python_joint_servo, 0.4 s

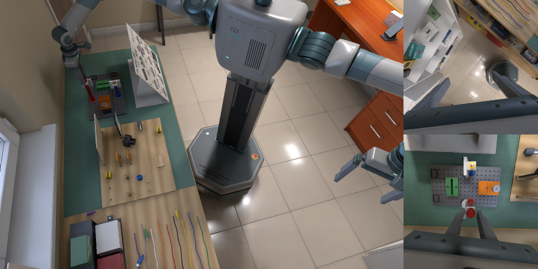R joints 57 94 -85 86 -85 62 -138, 364 -752 939, 0 0 -100, 79 62 0, 37. L joints 143 84 -127 113 101 -103 29, 433 531 1218, 0 0 -100, 0 -100 0, 128. Torso joints 837. Base. Camera 930 214 1928, -49 -23 -84, -48 87 5
right.servo_j([0.986, 1.645, -1.479, 1.495, -1.482, 1.079, -2.407])
right.gripper.move(0.037)
left.servo_j([2.499, 1.463, -2.216, 1.978, 1.766, -1.792, 0.506])
left.gripper.move(0.128)
torso.move(0.837)
base.move(0.000, 0.000, 0.000)

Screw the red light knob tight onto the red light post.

right.servo_j([0.968, 1.643, -1.461, 1.495, -1.484, 1.083, -2.893])
